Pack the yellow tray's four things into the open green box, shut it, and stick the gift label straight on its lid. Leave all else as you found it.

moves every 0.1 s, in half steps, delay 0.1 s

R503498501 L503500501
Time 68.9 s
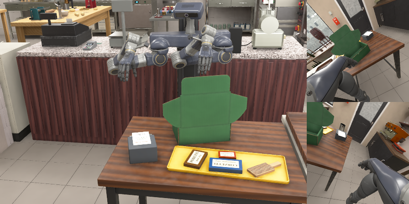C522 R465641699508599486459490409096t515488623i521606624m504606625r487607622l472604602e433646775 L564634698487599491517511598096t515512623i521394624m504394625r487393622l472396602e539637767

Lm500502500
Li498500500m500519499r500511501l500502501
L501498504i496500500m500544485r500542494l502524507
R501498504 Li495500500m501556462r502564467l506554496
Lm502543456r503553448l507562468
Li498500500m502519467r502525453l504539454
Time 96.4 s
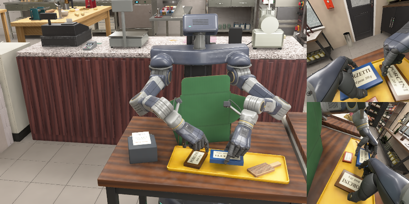C522 R540672549512596526591500458056t515498624i515595625m506543574r490540566l479539559e483646612 L570669535458591508520500598047t515497625i515413625m506456567r491460559l479461554e646654610

L539410541498494502500m500500497l500499498e535460509
L548414548500494502500
L550418552500494502500m500499498r499499499
L552424556500494502500
L555428560500494502500r499499499l500499499
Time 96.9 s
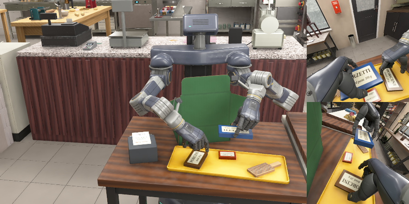C522 R540672549512596526591500458056t515498624i515595625m506543574r490540566l479539559e483646612 L580648545457590505514501599048t515497625i515413625m506456563r490459557l479460552e654646613

L557432562498496502500
L557434564498496502500e541478533
L557436568500496502500t502478499r500498499l500499500e539474533
L556438572500498502500e539476537
L552444576
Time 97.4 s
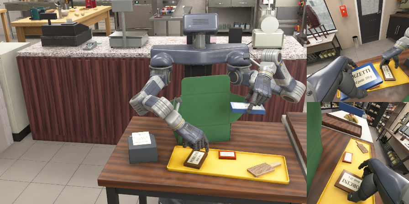C522 R540672549512596526591500458056t515498624i515595625m506543574r490540566l479539559e483646612 L595630561455589501509503600048t515497625i515413625m506455563r490458556l478459551e666640622

L549448583502500502500
L539458591e531482540
L528466596504502500500e538470555
L508480602508504497500e527474542
L488494603508506495500
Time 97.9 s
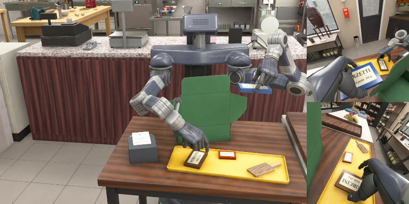C522 R540672549512596526591500458056t515498624i515595625m506543574r490540566l479539559e483646612 L607618584454589502508502600048t515497624i515413625m506455563r490457556l478458551e676634634

L463512595508504495500
L444526585510502495500
L429536570508500495500
L420544554506498496500
L413550537504496498500e466480452
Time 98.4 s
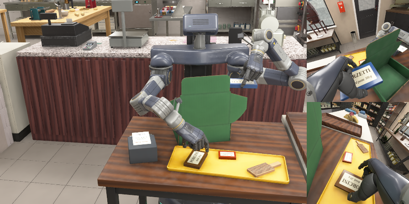C522 R540672549512596526591500458056t515498624i515595625m506543574r490540566l479539559e483646612 L597623608458590508510495599048t515497624i515413625m506455563r490457556l478458551e677630636

L412554523504496498500e444488430
L411556511502494498500e434488425
L410558503498490498500e430482431
L413558495496488500500
L417560486496488502500
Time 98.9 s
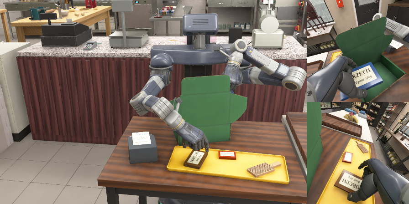C522 R540672549512596526591500458056t515498624i515595625m506543574r490540566l479539559e483646612 L570640613460592507503494600048t515497624i515413625m506455563r490457556l478458551e659623617

L422562480494486502500
L432562477492486503500
L455552483492488503500
L477538492494490502500
L492518497496494502500
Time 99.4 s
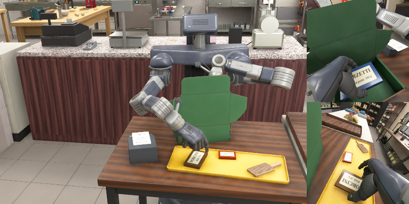C522 R540672549512596526591500458056t515498624i515595625m506543574r490540566l479539559e483646612 L553656607458591498492499600048t515497624i515413625m506455563r490457556l478458551e644620608

hold
hold
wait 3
R498500502
hold
hold
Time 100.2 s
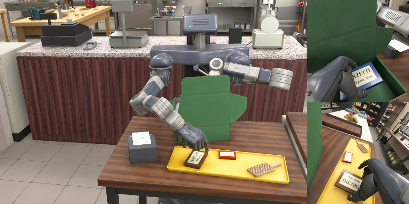C522 R540672549512596526591500458056t515498624i515595625m506543574r490540566l479539559e483646612 L553657607458591496490500599048t515497624i515413625m506455563r490457556l478458551e643620608

hold
R502512504 L500516502
R502528504 L500536502500498498500e498510496
R500538502 L500560502e500520494
R500540502 L502578502e502536494
R500536502 L502586502e502542494
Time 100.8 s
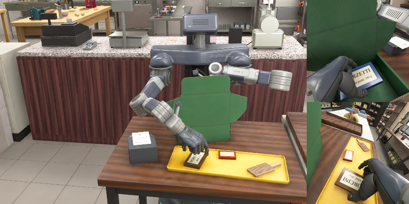C522 R540679549513596526591500458056t515498624i515595625m506543574r490540566l479539559e483650613 L553667607458591496489500599048t515497624i515413625m506455563r490457556l478458551e643625607

R500526502 L502580502e496538496
R500512502 L500560502e496532496
L500538504498500500500e500520496
R500498504500500500500 L500516502
hold
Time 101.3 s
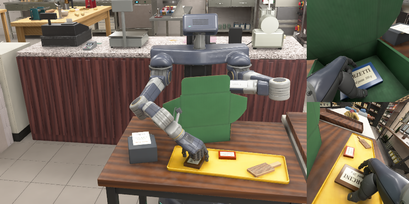C522 R540683549512596526591500458056t515498624i515595625m506543574r490540566l479539559e483652614 L553683607458591495489500599048t515497624i515413625m506455563r490457556l478458551e642632605

R500500502
hold
hold
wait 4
Rt500506500i500494500 Lt500489500i500511500
R500500504 L500496504t500501500i500501500
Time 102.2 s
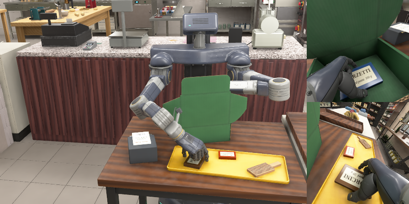C522 R540683549512596527591500458056t515498624i515595625m506543574r490540566l479539559e483652614 L553684607458591495489500599048t516497624i515413625m506455563r490457556l478458551e642632605

Rt500506500i500494500 Lt500501500i500498500
R500500502t500506500i500494500 L500496502t500502500i500497500
R500500502t500506500i500494500 L500494502t500503500i500496500
Rt500505500i500494500 L500488502t500507500i500490500m500501503r500501502l500501501
L500472502i500492500m500501507r500504504l500500503
